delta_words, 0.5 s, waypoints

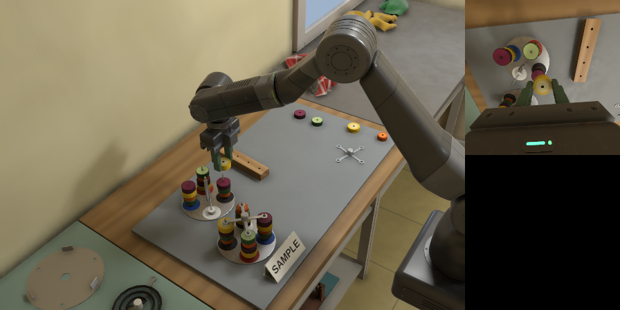R -80 850 1013, 0 100 0, 60 -1 80, 38. Base. Camera 983, -4 63 77, 100 6 0

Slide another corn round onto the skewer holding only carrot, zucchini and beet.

R left 5 down 4 near 14 tipaway 0 close 1 B500500500
